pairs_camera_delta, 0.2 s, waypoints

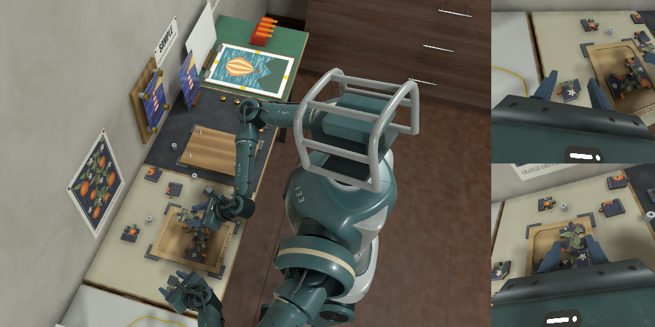R -170 171 1478, -77 20 61, 24 -80 56, 48. L -220 355 1353, -59 -7 81, 67 -61 43, 58. Base. Camera 1391, 2 -56 -83

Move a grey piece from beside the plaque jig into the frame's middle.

R: position x=-5 y=+43 z=-6 rotation rx=+0.0 ry=+1.1 rz=+1.7 grip=-8 | L: position x=+0 y=+0 z=+0 | base forward=+0 left=+0 turn_left=+0.0
